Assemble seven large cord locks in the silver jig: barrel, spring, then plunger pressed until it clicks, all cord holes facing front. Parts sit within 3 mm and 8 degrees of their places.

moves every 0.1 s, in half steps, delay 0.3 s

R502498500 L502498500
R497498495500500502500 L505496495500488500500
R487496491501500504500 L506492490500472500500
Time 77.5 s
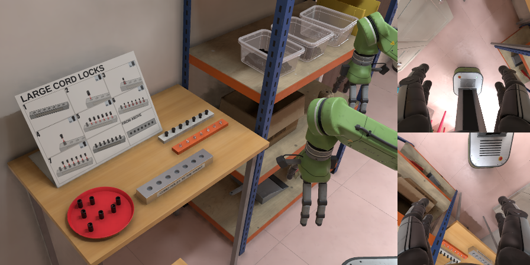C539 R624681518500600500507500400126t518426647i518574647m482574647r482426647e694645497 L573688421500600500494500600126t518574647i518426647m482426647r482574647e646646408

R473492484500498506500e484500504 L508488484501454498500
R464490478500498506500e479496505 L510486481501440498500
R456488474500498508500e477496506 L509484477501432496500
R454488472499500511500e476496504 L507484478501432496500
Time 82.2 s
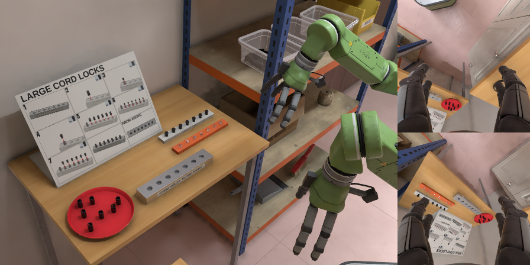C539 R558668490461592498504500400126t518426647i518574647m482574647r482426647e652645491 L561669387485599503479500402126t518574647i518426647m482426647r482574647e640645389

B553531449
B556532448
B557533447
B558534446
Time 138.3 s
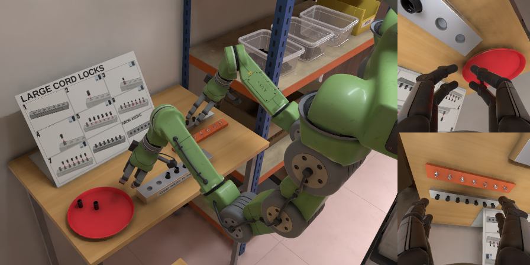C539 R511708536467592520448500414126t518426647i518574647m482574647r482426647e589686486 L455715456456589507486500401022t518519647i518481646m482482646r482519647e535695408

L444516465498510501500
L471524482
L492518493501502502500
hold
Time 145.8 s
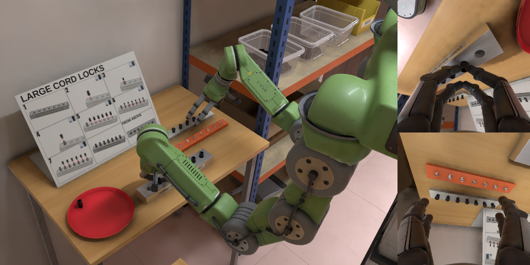C539 R511708536467592520448500414126t518426647i518574647m482574647r482426647e589686486 L478721468501589546400500501009t518513646i518488646m482493646r482504646e537696401

Lt500503500i500498500m500498500r500502500
L501494497t500506500i500494500m500491500r500510500
L502488499t500504500i500495500m500491500r500512500
L502480499t500501500i500498500
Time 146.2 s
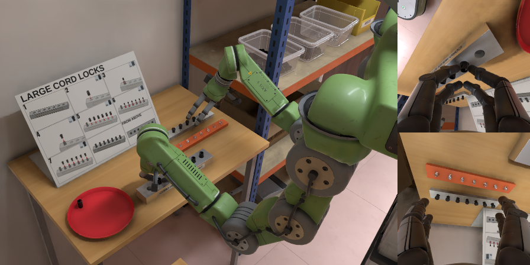C539 R511708536467592520448500414126t518426647i518574647m482574647r482426647e589686486 L478721468501589545400500502013t518515646i518485646m482491646r482507646e537696401

L499474498m500496500
L491474496500492500500
L482482492500480500500i500500501
L470490487500470500500
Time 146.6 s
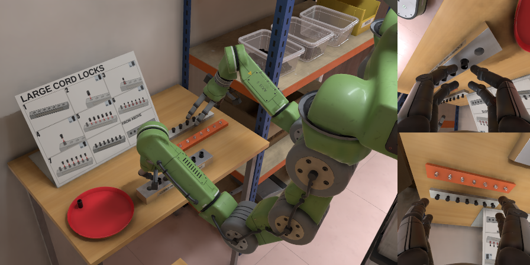C539 R511708536467592520448500414126t518426647i518574647m482574647r482426647e589686486 L478718468501589545400500501022t518519646i518481646m482482646r482518646e536696402

L463496484500466500500
L461498483501462502500
L459498484501462502500
L461498483500462500500
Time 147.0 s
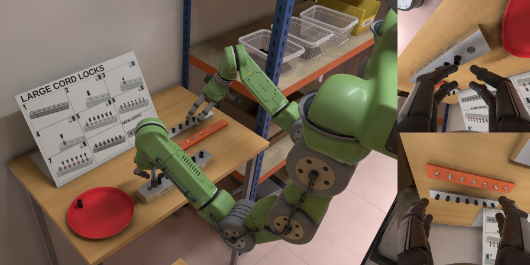C539 R511708536467592520448500414126t518426647i518574647m482574647r482426647e589686486 L473715466494589545401500486021t518518646i518481647m482481646r482519646e535695402

L461498483500462500500
L461498483500460500500
L461498483498462501500
L461500483498462501500
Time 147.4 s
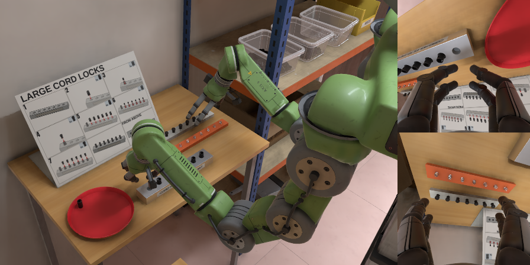C539 R511708536467592520448500414126t518426647i518574647m482574647r482426647e589686486 L464715462482589542409500460021t518518646i518481647m482481646r482519646e534695402

L461500483501462502500
L462498482501460502500
L462496482500462500500
L462498482498462501500
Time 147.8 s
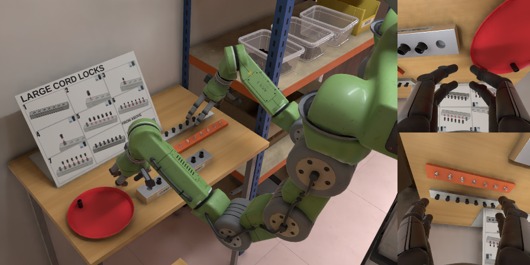C539 R511708536467592520448500414126t518426647i518574647m482574647r482426647e589686486 L455716459472589535423500436021t518518646i518481647m482481646r482519646e532694402

L462500482498462501500
L462498482501462502500
L462498482501462502500
L461496481498462501500
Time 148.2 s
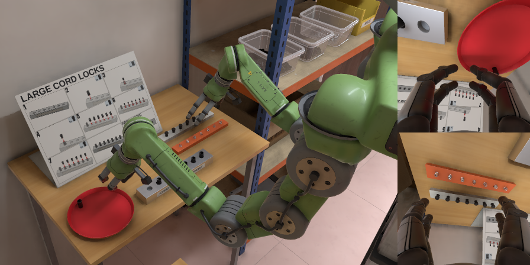C539 R511708536467592520448500414126t518426647i518574647m482574647r482426647e589686486 L446715455463589525444500417021t518518646i518481647m482481646r482519646e530693404

L462498482500462500500
L462498482500460500500
L462498482500460500500
L462496482498462501500
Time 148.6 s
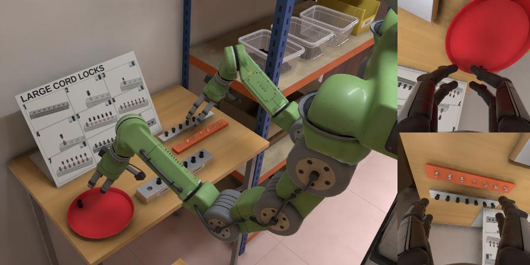C539 R511708536467592520448500414126t518426647i518574647m482574647r482426647e589686486 L437715451457589514469500405021t518518646i518481647m482481646r482519646e526691406

L464498481499462503500
L464498481501462502500
L464498481500462500500
L467500482500466500500
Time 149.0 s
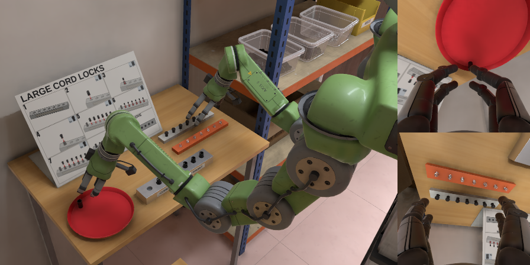C539 R511708536467592520448500414126t518426647i518574647m482574647r482426647e589686486 L429715447455589501497500400021t518518646i518481647m482481646r482519646e520687409

L472504486500470500500
L481514490500478500500
L490520494499488503500
L498518497
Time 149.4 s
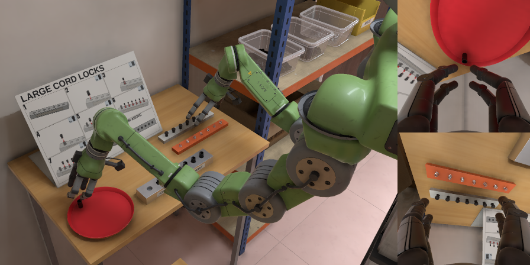C539 R511708536467592520448500414126t518426647i518574647m482574647r482426647e589686486 L421716443456589490523500403021t518518646i518481647m482481646r482519646e514682412

L501506497500498500500
hold
hold
hold
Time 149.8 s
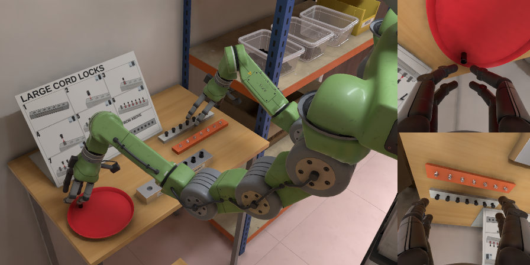C539 R511708536467592520448500414126t518426647i518574647m482574647r482426647e589686486 L419720442457589486531500405021t518518646i518481647m482481646r482519646e512681413

L502504499501496502500
L502510499501490502500
L502514499500488500500
L502514499500490500500
L502516499
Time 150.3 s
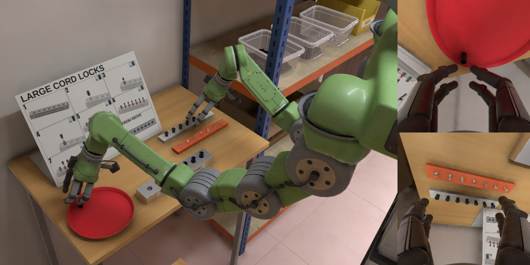C539 R511708536467592520448500414126t518426647i518574647m482574647r482426647e589686486 L419720442457589485532500405021t518518646i518481647m482481646r482519646e512681414

L503516498
hold
L502502499
hold
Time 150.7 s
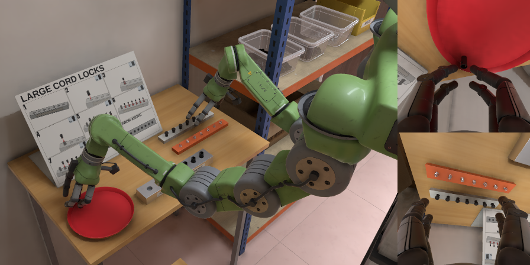C539 R511708536467592520448500414126t518426647i518574647m482574647r482426647e589686486 L419723442458589483538500408021t518518646i518481647m482481646r482519646e511680414

hold
Lt500498500i500504499m500502500r500498500
Lt500496500i500506499m500504500r500495500
hold
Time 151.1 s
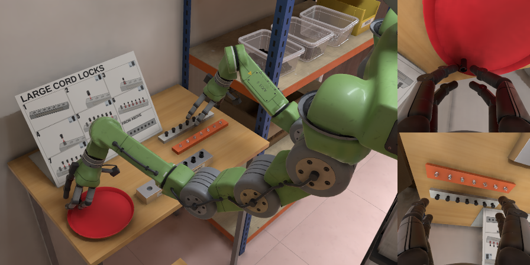C539 R511708536467592520448500414126t518426647i518574647m482574647r482426647e589686486 L419725441458589483538500408021t518518646i518481647m482481646r482519646e511681414

Lt500496500i500505500m500504500r500495500
Lt500496500i500504500m500504500r500495500
Lt500501500i500499500m500504500r500495500
Li500499500m500504500r500495500
Lm500504500r500495500
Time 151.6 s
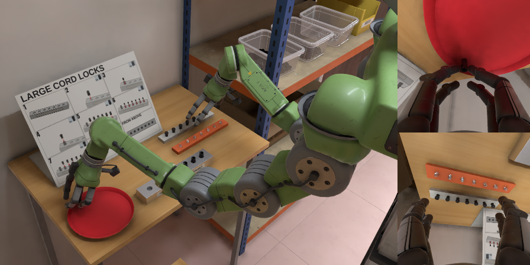C539 R511708536467592520448500414126t518426647i518574647m482574647r482426647e589686486 L419725442458589483538500408012t518515646i518487646m482485646r482514646e511681414

Lm500504500r500495500
Lm500504500r500495500
Lm500504500r500497500
Li500502499m500501499r500499499
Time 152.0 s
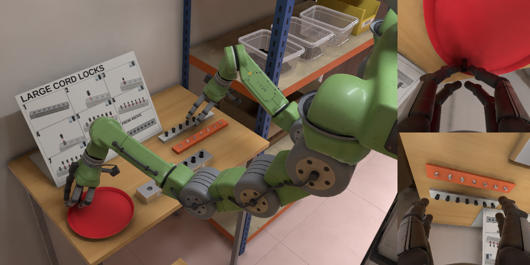C539 R511708536467592520448500414126t518426647i518574647m482574647r482426647e589686486 L419725442458589483538500408013t518515646i518486647m482489646r482509647e511681414

Lt500495499i500508497m500507497r500492496
Lt500498501i500503500m500504500r500498500
Lt501500500i500501500m500501500r500498500
Lt500496498i500507498m500507497r500492497
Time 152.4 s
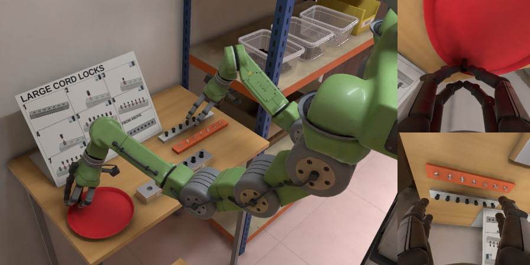C539 R511708536467592520448500414126t518426647i518574647m482574647r482426647e589686486 L419725442458589483538500408013t518516646i518486647m482492647r482506647e511681414

Lt500491496i500513494m500513493r500485492
Lt500489495i500516492m500516491r500483490
Li500514493r500484491
Lt500489496i500515494m500516492r500483492
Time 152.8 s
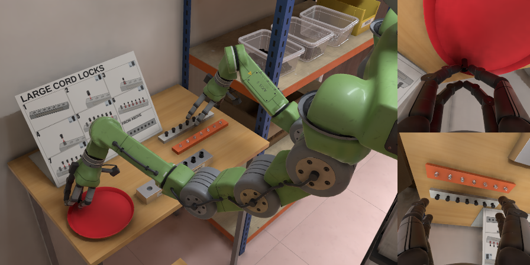C539 R511708536467592520448500414126t518426647i518574647m482574647r482426647e589686486 L419725442458589483538500408011t519515646i518488647m482493647r482505647e511681414

hold
L503492501
L503482501
L504462500500502500500
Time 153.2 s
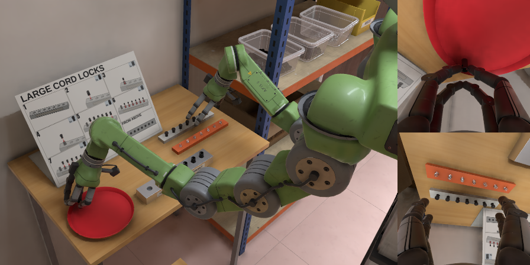C539 R511708536467592520448500414126t518426647i518574647m482574647r482426647e589686486 L419725442458589483538500408008t519514646i518489646m482493646r482504646e511681414

L509440500500508500500
L518436504500518500500
L528452509500530500500
L535474513499538498500
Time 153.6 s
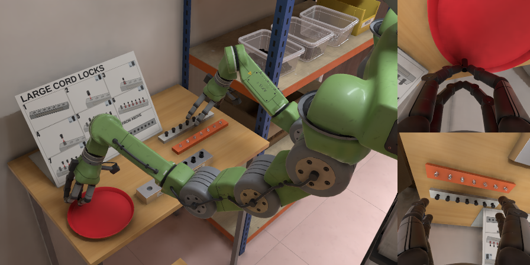C539 R511708536467592520448500414126t518426647i518574647m482574647r482426647e589686486 L419721442458589483538500407008t519513646i518489646m482493646r482504647e511680414

L535488513499540498500
L535498513500540500500
L536500512500540500500
L536500512500540500500
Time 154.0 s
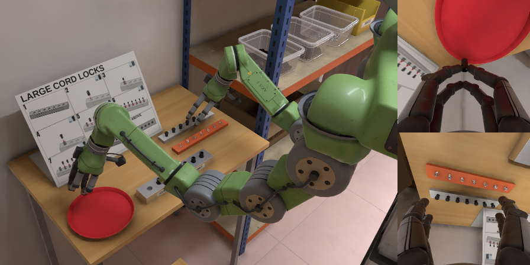C539 R511708536467592520448500414126t518426647i518574647m482574647r482426647e589686486 L424711444456589492519500402008t519513646i518489646m482493646r482504647e514682413

L536498512500542500500
L536498512500542500500
L537498513500540500500
L537500513500540500500
